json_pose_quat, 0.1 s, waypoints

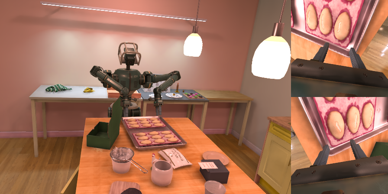R 515 -103 57, 41 0 -91, 91 1 41, 60. L 510 194 61, 42 0 -91, -91 0 -42, 60. Base. Camera 2203 -487 730, -91 29 -28, 28 96 8
{"right": {"position": [0.515, -0.103, 0.057], "rotation": [0.147, 0.689, 0.695, 0.146], "gripper": 0.060}, "left": {"position": [0.510, 0.194, 0.061], "rotation": [0.152, -0.690, 0.692, -0.149], "gripper": 0.060}, "base": [0.000, 0.000, 0.000]}

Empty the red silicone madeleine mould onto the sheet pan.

{"right": {"position": [0.519, -0.106, 0.050], "rotation": [0.146, 0.688, 0.696, 0.145]}, "left": {"position": [0.513, 0.192, 0.055], "rotation": [0.147, -0.691, 0.692, -0.148]}}
